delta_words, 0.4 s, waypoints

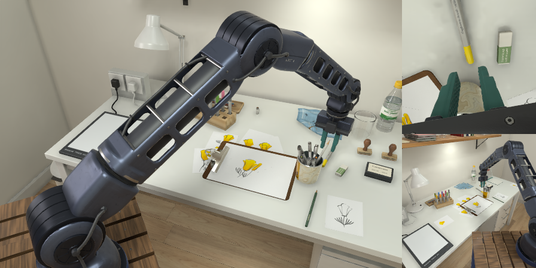R 422 775 940, -5 100 -7, 82 0 -57, 26. Camera 862, -2 60 80, 100 3 0

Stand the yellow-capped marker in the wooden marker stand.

R right 1 down 70 tipaway 0
